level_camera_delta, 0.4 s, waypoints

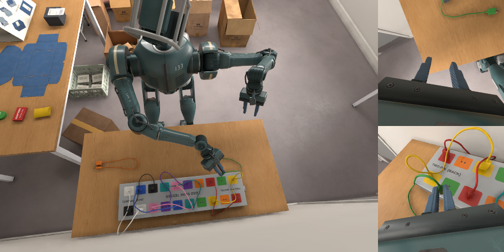R 206 951 166, 56 62 -55, -70 0 -71, 11. L 336 788 432, 16 93 -33, -85 30 44, 42. Base. Camera 1045, 4 91 41, 100 -4 0

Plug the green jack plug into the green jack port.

R503503472498499499489 L500500500
